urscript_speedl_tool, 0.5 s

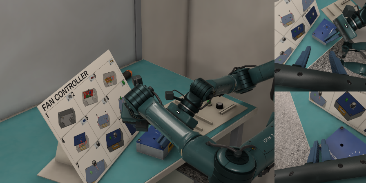R 63 867 1198, -62 70 -36, -50 1 87, 8. L 9 735 1103, 8 77 63, 99 0 -12, 50. Base. Camera 1783, -1 49 87, 100 2 0

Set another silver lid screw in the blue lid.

speedl(in_tool([-0.013, -0.002, 0.010, 0.00, 0.00, 0.00]), a=5) # right
rq_move(255) # right
speedl(in_tool([0.000, 0.000, 0.000, 0.00, 0.00, 0.00]), a=5) # left
rq_move(138) # left
set_base([0.000, 0.000, 0.000])
